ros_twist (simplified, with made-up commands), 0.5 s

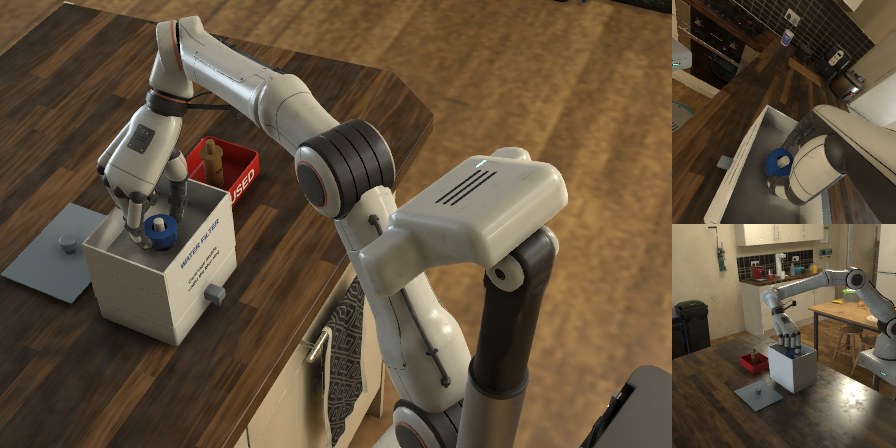R 643 -39 161, -1 0 -100, -8 100 0, 31, tips 23 30 176, 21 100 178, 9 64 89, -15 61 79, -31 60 72. Base. Camera -265 636 1279, 44 -55 -71, -78 -63 0

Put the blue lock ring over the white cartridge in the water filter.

twist: {linear: {x: 0.001, y: 0.002, z: -0.001}, angular: {x: -0.01, y: -0.01, z: -1.69}}
gripper: {position: 0.016}
thumb: {thumb_x: 0.000, thumb_y: 0.000, thumb_z: 0.000}
index: {index_x: 0.000, index_y: 0.000, index_z: 0.000}
middle: {middle_x: 0.000, middle_y: 0.000, middle_z: 0.000}
ring: {ring_x: 0.000, ring_y: 0.000, ring_z: 0.000}
little: {little_x: 0.000, little_y: 0.000, little_z: 0.000}
cmd_vel: {linear: {x: 0.000, y: 0.000}, angular: {z: 0.000}}
